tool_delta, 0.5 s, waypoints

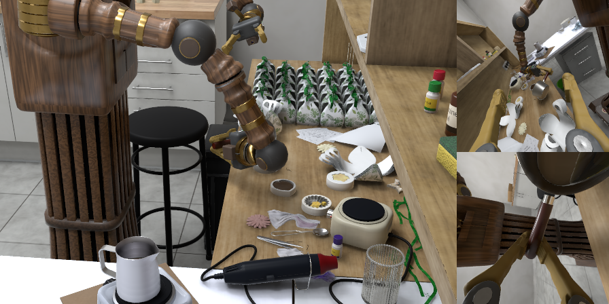R -24 622 1322, -59 24 77, 10 97 -22, 6. L 48 445 1613, -14 16 -98, -90 38 19, 100. Camera 704, 0 44 90, 100 -1 0

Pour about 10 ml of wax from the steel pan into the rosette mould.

R499500496509499499494 L500500500500500500500
